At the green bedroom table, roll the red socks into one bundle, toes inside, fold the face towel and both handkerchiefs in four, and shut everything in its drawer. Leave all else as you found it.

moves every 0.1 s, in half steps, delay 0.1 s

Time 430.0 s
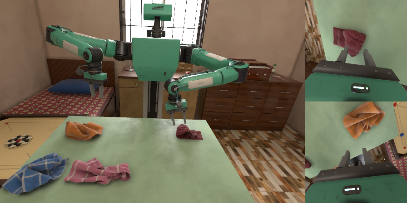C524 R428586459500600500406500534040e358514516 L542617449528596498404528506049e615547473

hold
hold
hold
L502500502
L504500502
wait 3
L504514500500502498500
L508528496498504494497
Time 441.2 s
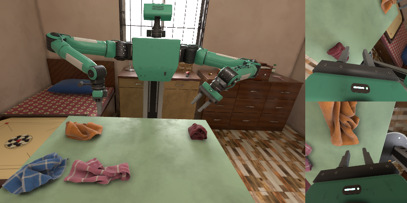C524 R430609458499600494488506599040e359524511 L557590448440580499449462577045e656550514

R500524502498534498500 L460474504478526498500e482500470
R500524502498534500500 L460474506478526498500e484498472
R502522500496534500500 L460476506476526496500
R502522500498534498500e506506488 L460476504476524496500
R502522502498534498500e506504488 L460474504478524496503
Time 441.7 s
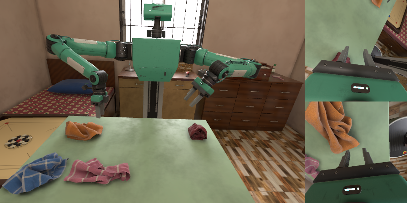C524 R430616458498600493522507597040e360526509 L545583448442581496470483594047e652549506

R500524502498534500500e510508484 L460474506478526496500
R500524502498532500500e506510488 L462476506478524498500
R500514502498522500500 L476484504486516500500
hold
R502496502
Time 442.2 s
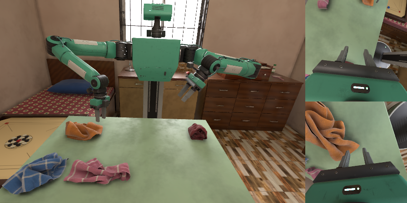C524 R430620458496600492540509591040e361528507 L539579449443582495484495599050e648549501

L502498502
hold
hold
R498516502502506498500
R496534504502512498500
R494542504502514498500e504532492
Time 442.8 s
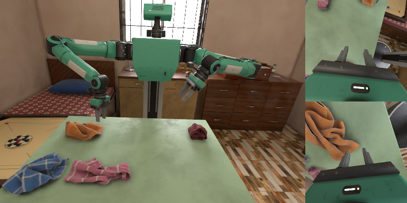C524 R430622458496600493543508590040e361529506 L539579449443582495484495599050e648549501

R494540504502512498500e498538498
R496534504502508500500
R498526504
R502522502
R500520500500500500493
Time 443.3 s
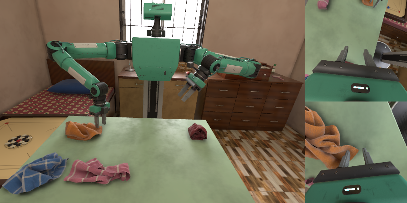C524 R429632458496600495549506587040e361535505 L539579449443582495484495599050e648548501

R500512498498500500500
R498504498498500500488
R496504498498500500500
R496504498498500500493
R496504496498500502500
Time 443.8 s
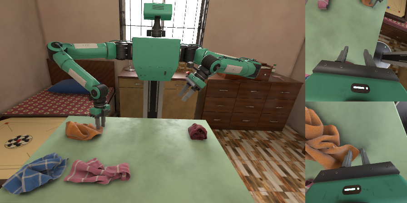C524 R428633457496600493549508587021e361536505 L539579449442582495484495599050e648548501

R496504496498500502495
R496504496496500502500
R496504496496500502495
R496504496494500504500
R496504498494500504494
